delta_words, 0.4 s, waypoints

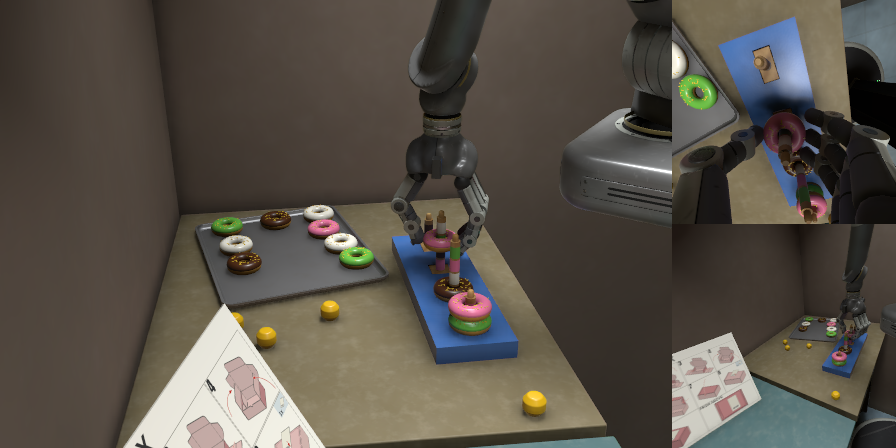R 155 535 1156, 1 100 0, 97 -1 -25, 53, tips 0 -38 176, 30 35 178, 0 38 178, -30 34 178. Camera 629, -1 40 91, 100 3 0

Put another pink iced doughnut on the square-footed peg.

R right 1 down 39 tipaway 0 close 15t500502499i500500500m500496499r500500500
